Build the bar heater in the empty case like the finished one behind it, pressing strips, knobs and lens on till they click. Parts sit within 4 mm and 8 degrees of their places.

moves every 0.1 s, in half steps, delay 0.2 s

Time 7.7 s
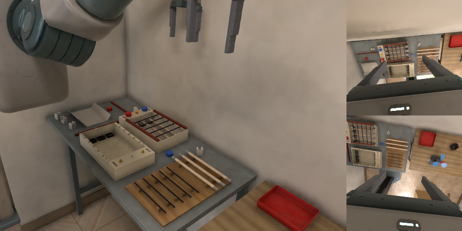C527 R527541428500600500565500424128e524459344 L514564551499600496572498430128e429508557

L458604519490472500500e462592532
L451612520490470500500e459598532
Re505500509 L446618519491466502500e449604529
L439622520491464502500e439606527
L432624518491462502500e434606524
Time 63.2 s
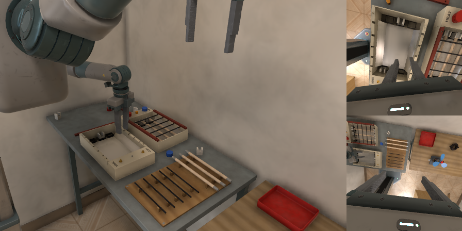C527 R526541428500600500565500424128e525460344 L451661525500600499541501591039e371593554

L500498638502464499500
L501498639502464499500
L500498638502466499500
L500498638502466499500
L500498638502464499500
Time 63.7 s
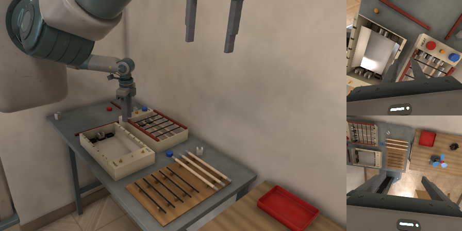C527 R526541428500600500565500424128e525460344 L451661552500600500518500598042e367586559

L501496639503464500503
L500496638501464502500
L502496636501466502500
L502498636502464499500
L503498638502464499500
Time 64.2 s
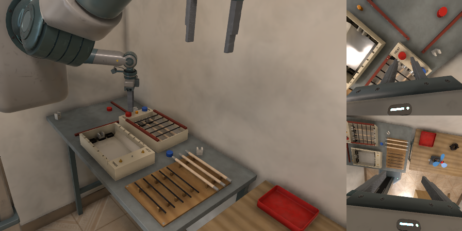C527 R526541428500600500565500424128e525459344 L452661584499600499490501599045e371582561

L500502635502464499500
L501518617504464499500
L501540592506466498500
L499550555506472498500
L499548527504480499500
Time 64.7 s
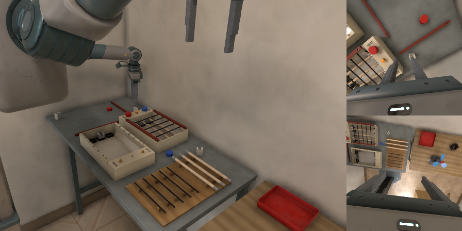C527 R526541428500600500565500424128e525459344 L453664611501600499464501593045e385579562

L499530508
hold
hold
hold
hold
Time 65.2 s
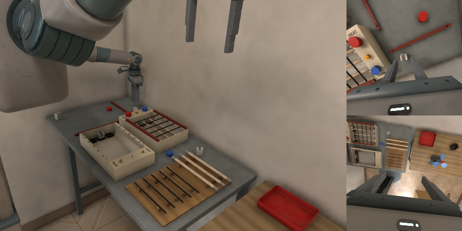C527 R526541428500600500565500424128e525459344 L453671615501600501456500590045e389580560

hold
hold
L499496496
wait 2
L497498497
hold
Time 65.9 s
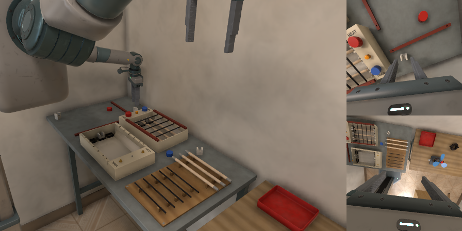C527 R526541428500600500565500424128e525460344 L453671614501600501456499590045e389580560

hold
L497514497
L497532497500498500500
L498546494
L497546497
L497542497500500500500
L497536497
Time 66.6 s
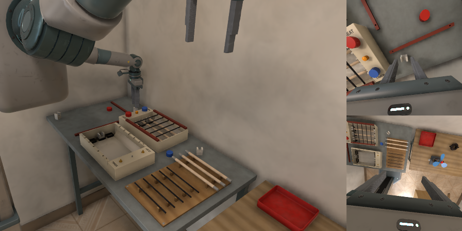C527 R526541428500600500565500424128e525459344 L453676614501600501455500589045e392582558

L497522497
hold
hold
L499498498500500500460
L499498498500500500460
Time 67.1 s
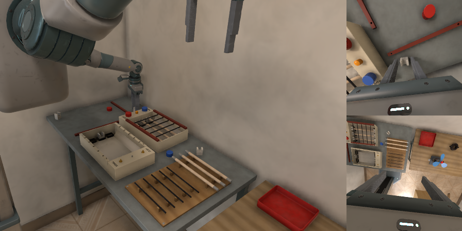C527 R526541428500600500565500424128e525459344 L453682614501600501455500589045e396584557

L499498498500500500463
hold
L499494498
L499480498
L499458498
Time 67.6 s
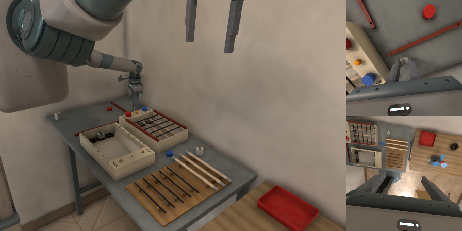C527 R526541428500600500565500424128e525460344 L453682614501600500455500590027e396583557

L497428497
L495404494
L493386485498506501500
L490384472498512501500e444470526
L483412449500524503500e437484516
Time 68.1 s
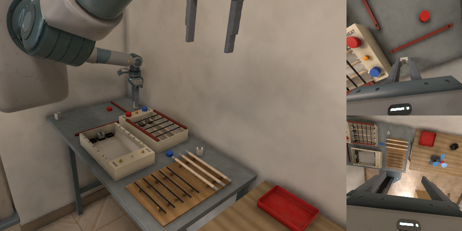C527 R526541428500600500565500424128e525460344 L453668613501600501456499590027e387579561

L474450425500534503500
L467482408501544504500
L467496400503546503500
L467500400503548503500
L468500399503548503500
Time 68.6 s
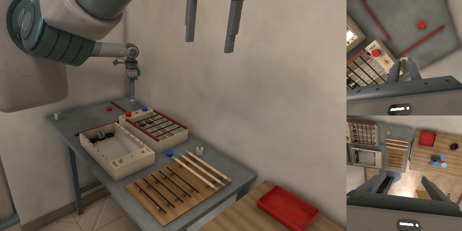C527 R526541428500600500565500424128e525459344 L447657597499600504482496598027e371578563

L468500399504548505500
L468500399504548505500
L469500401504546505500
L468500402504546505500
L468500402504546505500
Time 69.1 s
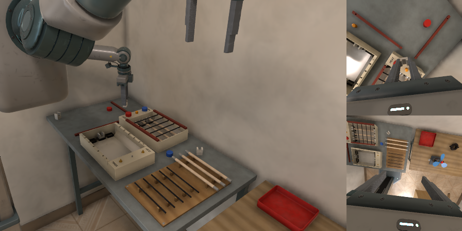C527 R526541428500600500565500424128e525459344 L441657577498600508516493598027e359578563

L466498403504548505500
L469498403503548503500
L470500408503548503500
L472504414504546505500
L475508422504546505500
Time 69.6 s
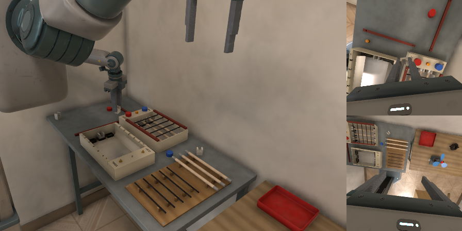C527 R526541428500600500565500424128e525459344 L435657559499599512546490588027e352578562

L477514428504544505500
L479522434504542505500
L483536449504534505500
L488548466504524505500
L494558484503514503500
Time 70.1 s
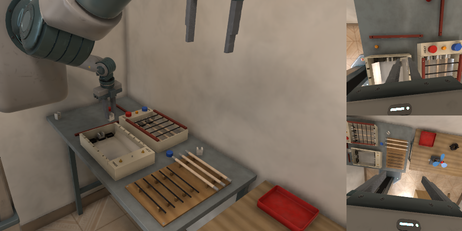C527 R526541428500600500565500424128e525459344 L430662544499599515573490568027e350580560

L496562493
L499558498
L499546498
L499528498
hold
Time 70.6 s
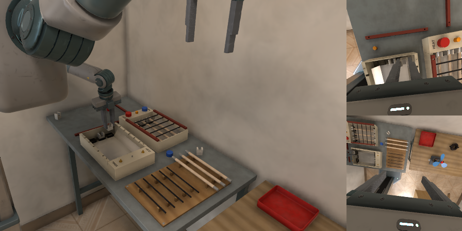C527 R526541428500600500565500424128e525459344 L429673543499599516576490565027e352586557

L499502498
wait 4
L497506500502500499500
L497514503
L497516500
L499514498
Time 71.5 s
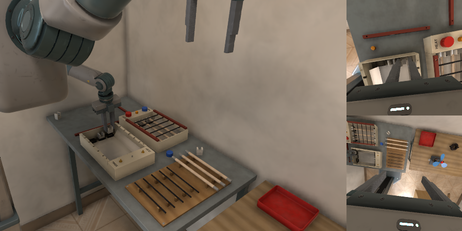C527 R526541428500600500565500424128e525459344 L429676543499599517576490565027e351587556

L498508494
L498506491497500500500
L498506491490500500500
L499506496480500498500
L499508498475500498500
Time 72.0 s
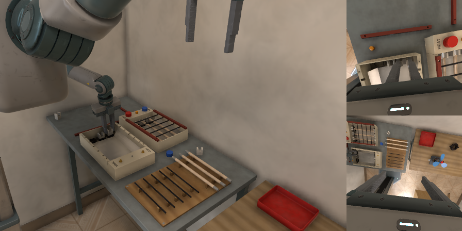C527 R526541428500600500565500424128e525459344 L429678542499599515576490565027e351588556

L497508500472500497500
L498510501480500498500
L498510501
L498508501
hold
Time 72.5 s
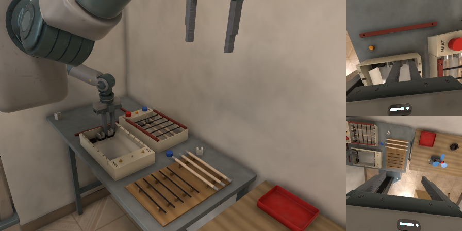C527 R526541428500600500565500424128e525459344 L429680543500600500576500566027e350585557

hold
hold
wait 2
L500500500500500500510
L500500500500500500509
hold
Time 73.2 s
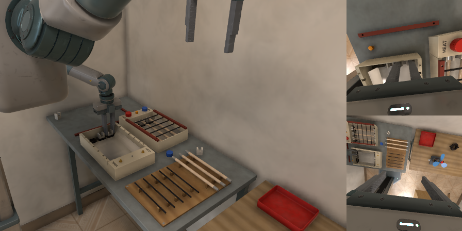C527 R526541428500600500565500424128e525459344 L429681543500600499576500565037e350585557

L499498498
L499488498
L497470497
L499442498
L497416500501498502500
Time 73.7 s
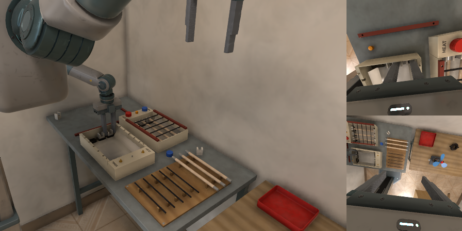C527 R526541428500600500565500424128e525459344 L429680543500600499576500565036e349584557

L497416500
L496444498
hold
hold
hold
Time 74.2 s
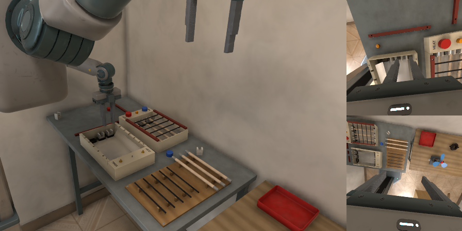C527 R526541428500600500565500424128e525459344 L429667543500600500575500566036e348579560

hold
L500498497e501510494
Le493528482
L500498497e487546469
Le485558460
Le487562453
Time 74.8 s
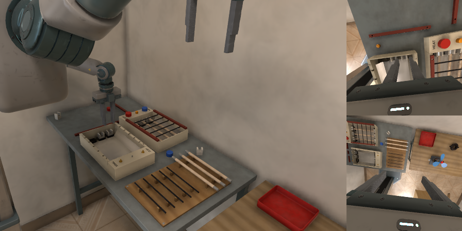C527 R526541428500600500565500424128e525460344 L429667543500600500575500566036e347583558

Le489564449
Le492564447
Le495566444
Le500566440
Le502568436
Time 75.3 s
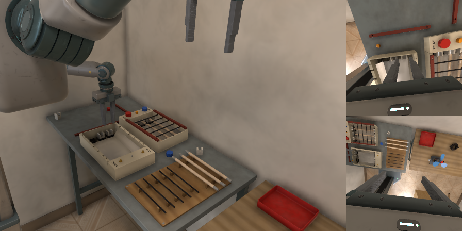C527 R526541428500600500565500424128e525460344 L429667543500600499575501566036e344595547

Le506568432
Le512568430
Le518566428
Le521560428
Le518544446
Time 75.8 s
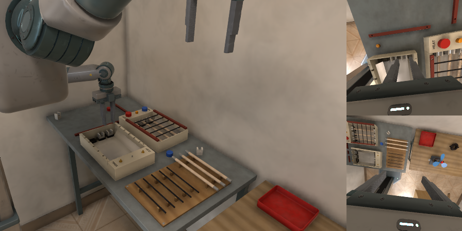C527 R526541428500600500565500424128e525460344 L429667543500600499575500566036e345609533

hold
L498498501
hold
hold
L463480518502492499500e460464533
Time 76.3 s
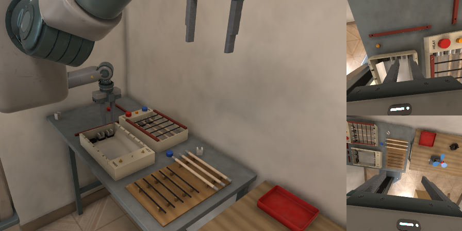C527 R526541428500600500565500424128e525460344 L429667543500600500575500566036e347615527

L427464537502486499503e416422565
L391462554502480499500e379386580
L377474558500478500500e374384561
L371488560500476500500e378396531
L372494562500478500503e386408509
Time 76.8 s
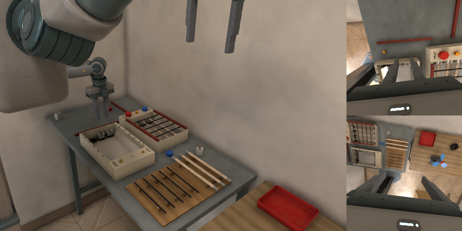C527 R526541428500600500565500424128e525460344 L415662551500600501568499573039e331600537

L372496562500478500500e393412500
L373496564500480500500e402410495
L371498563500480500500e410406494
L371498563500480500503e418406492
L371498563500478500500e429412489
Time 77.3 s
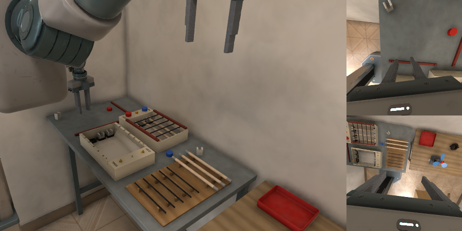C527 R526541428500600500565500424128e525460344 L388661564500600500556499583042e308580538

L371498563500478500500e438422484
L372498562501478502500e445438478
L374504561501478502500
L385520556501478502500
L402538548501478502500
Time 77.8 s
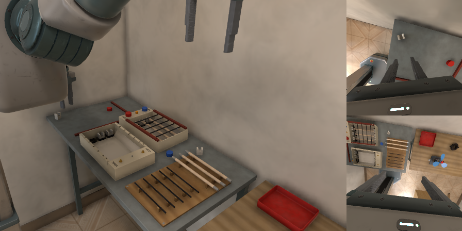C527 R526541428500600500565500424128e525460344 L359662580501600500541500591045e294565534

L435548531501482502500
L463546515501488502500
L485532504
hold
hold
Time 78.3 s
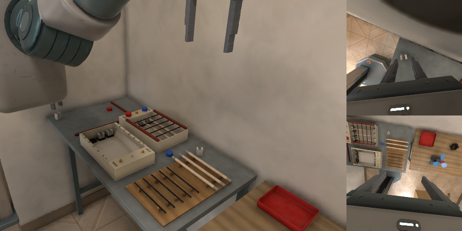C527 R526541428500600500565500424128e525460344 L348670585500600500531500595045e292567531

hold
hold
hold
Le502528483
Le504552468
Le510572455
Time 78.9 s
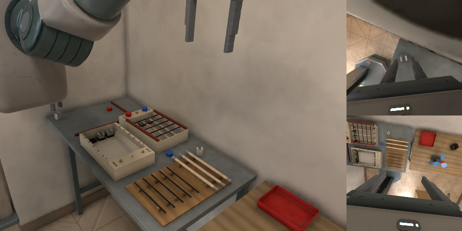C527 R526541428500600500565500424128e525460344 L347671585500600500531500595045e293568530

Le514576454
Le520576455
Le524572460
hold
hold
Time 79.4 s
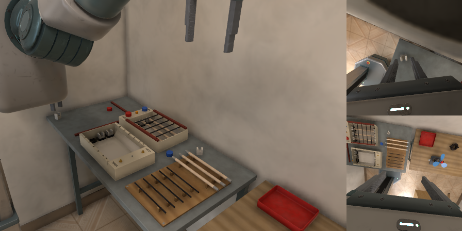C527 R526541428500600500565500424128e525460344 L347671585500600500531500595045e295583521

hold
hold
L500514497e507514496
L501530494e513522494
L501544494
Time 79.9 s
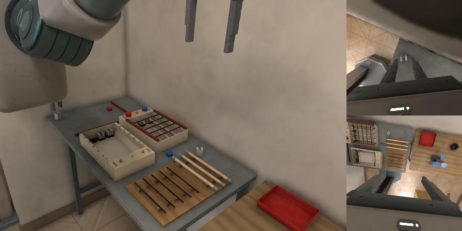C527 R526541428500600500565500424128e525460344 L348671585500600500531500595045e297586519

L499546496
L500542497
L500536497
L500522497
hold
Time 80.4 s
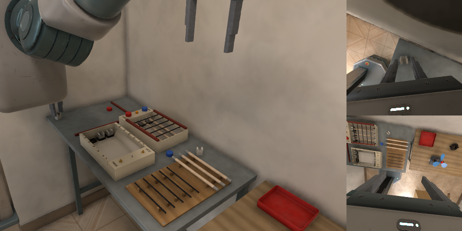C527 R526541428500600500565500424128e525460344 L348681585500600500531500595045e300591518

hold
L499498498500500500460
L499498498500500500460
L499498498500500500463
hold
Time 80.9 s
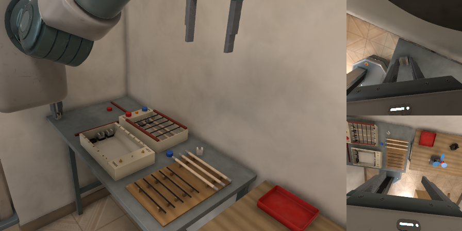C527 R526541428500600500565500424128e525460344 L348682585500600500531500595027e300592518

L499494498
L499480498
L499460498
L500430497500502500500e478472505
L504406492500506500500e472462507
L517392480500512500500e472456510
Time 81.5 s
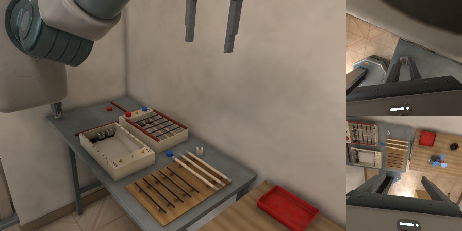C527 R526541428500600500565500424128e525460344 L348677585500600501531499595027e298589518

L536392465498520501500e476456512
L562416443500522503500
L581446425498522504500
L593476412499522506500
L599490410499520506500e532522523
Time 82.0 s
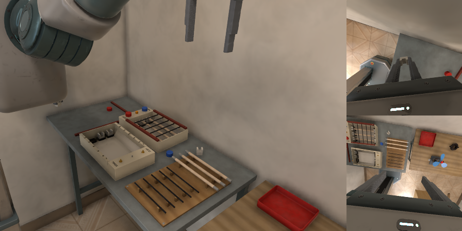C527 R526541428500600500565500424128e525459344 L356658577499600501543500590027e294582520

L601496408499520506500e545534525
L602498407498518507500e555546525
L602498407498520507500e564546530
L602496407498520507500e568530547
L602496407499520506500e575514565
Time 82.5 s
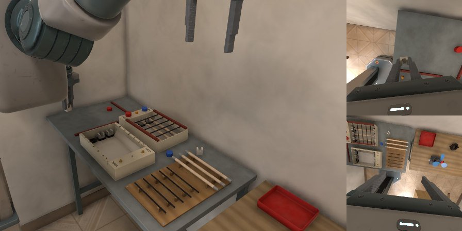C527 R526541428500600500565500424128e525459344 L377657558493600501555503583027e303588525

L601498408499520506500e584510573
L599500410498520507500e597516570
L598502411498520507500e612524563
L595508414498520507500e620528554
L587520420498520507500e621526545
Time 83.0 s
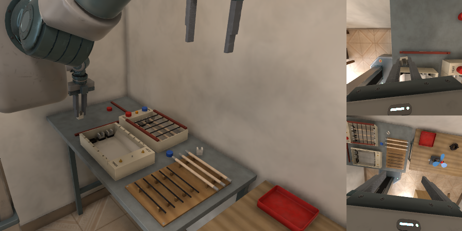C527 R526541428500600500565500424128e525459344 L398657539488599503567506574027e322593539

L565538438498518507500e599514538
L542554460498512507500e568512522
L517564480e535512505
L505564491
L500556497
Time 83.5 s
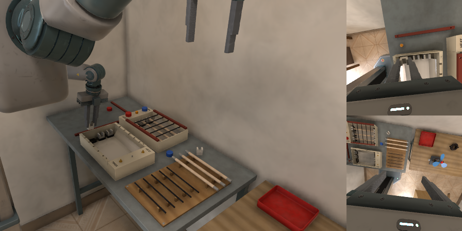C527 R526541428500600500565500424128e525459344 L412666527483598504574511566027e341597545

L499546498
L499530498
hold
hold
hold
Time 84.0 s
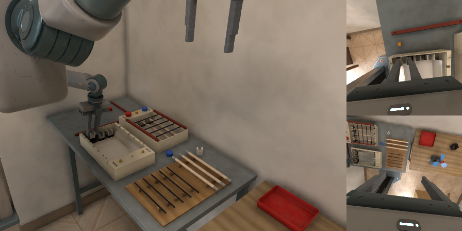C527 R526541428500600500565500424128e525460344 L411675527483598504574511566027e341599543

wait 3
L499506498
L497514497
L497518497
L499514498502502499500
L503510500
L506506498500500497500
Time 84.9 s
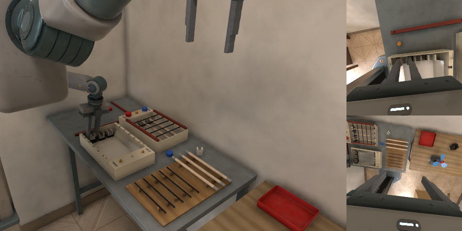C527 R526541428500600500565500424128e525460344 L411677527483598504574511566027e341600542

L506504498498500491500
L502504499496500483500
L499506498495500473500
L497510500494500471500
L496510498495500478500
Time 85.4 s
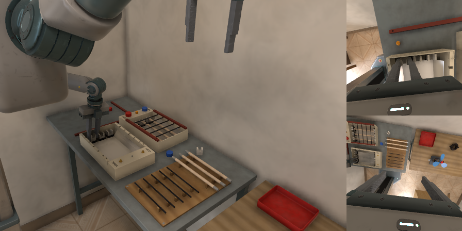C527 R526541428500600500565500424128e525460344 L412679527489599503575507566027e336598542

L496510498
hold
L497504500
hold
hold
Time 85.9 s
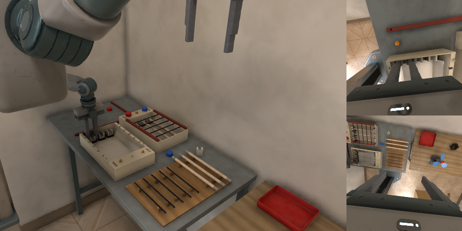C527 R526541428500600500565500424128e525460344 L411681527500600500575500566027e330595542

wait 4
L497500500
hold
hold
L497500500500500500510
L497500500500500500509
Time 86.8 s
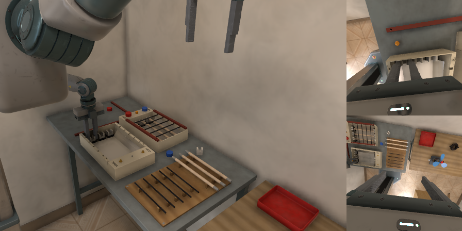C527 R526541428500600500565500424128e525460344 L411681527500600500575500566027e329595542

hold
hold
L499490498
L499474498
L499448498
L500424497
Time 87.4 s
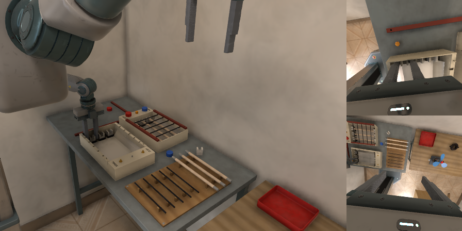C527 R526541428500600500565500424128e525460344 L411681527500600500575500566036e329594542

L502404509
L505394527
L508396553501500502496
L510402575
L514412592500500500497
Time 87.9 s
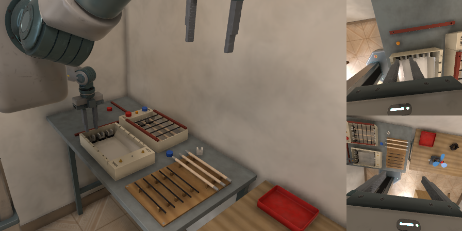C527 R526541428500600500565500424128e525460344 L412664530501600500575499566036e329586548

L515418602
L516422607
L516422607
L518424602500500500496
L517428595
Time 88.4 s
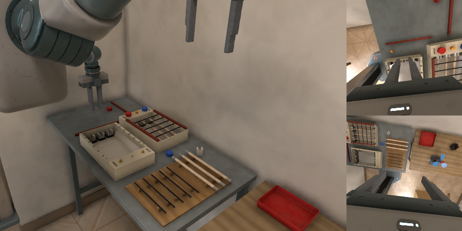C527 R526541428500600500565500424128e525460344 L415644552500600500575500566029e330574556

L514440582
L510454562
L505472537
L501484517
hold
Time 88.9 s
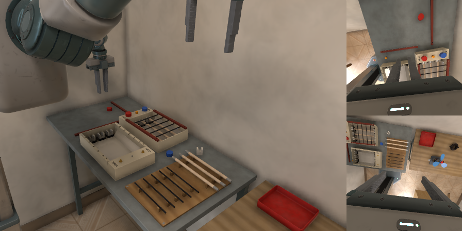C527 R526541428500600500565500424128e525460344 L418633568500600500575500566025e333569561

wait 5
L500498497
hold
L500498497
hold
hold
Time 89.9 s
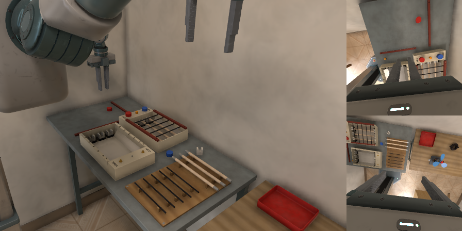C527 R526541428500600500565500424128e525460344 L419632569500600500575500566025e334569561

hold
R505502493502500499500
R517506486504500499500e500510482
R529514476509500498500e499520462
R542522465513498497500e500532443
R551532458516498494500e501546426
R557544453520496493500e499558418
R560554450522494492500e498572410
